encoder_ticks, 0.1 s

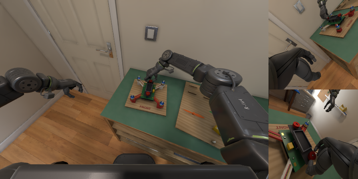R joints 84 25 -95 51 128 -73 -84, 601 -118 94, 0 0 -100, -19 98 0, 19, tips 13 17 90, 14 61 91, 6 36 62, -8 34 55, -18 33 50. L joints 120 92 -121 126 85 -53 7, 428 317 172, 0 0 -100, -87 50 0, 32, tips 13 -17 104, 20 -62 105, 5 -62 105, -8 -34 55, -18 -32 50. Torso joints 756. Base. Head 0 50. Camera 131 1 562, 64 0 -77, 0 -100 0
2999,2329,967,2624,3503,1217,1093,19,13,17,90,14,61,91,6,36,62,-8,34,55,-18,33,50,3413,3091,675,3486,3011,1446,2123,32,13,-17,104,20,-62,105,5,-62,105,-8,-34,55,-18,-32,50,756,0,0,2048,2049,2616

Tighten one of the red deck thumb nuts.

3001,2328,963,2626,3499,1219,1102,16,14,20,90,14,58,91,6,37,61,-8,34,55,-18,33,49,3413,3090,675,3485,3012,1447,2122,32,13,-17,104,20,-61,105,5,-62,105,-8,-34,56,-18,-32,49,756,0,0,2048,2049,2616
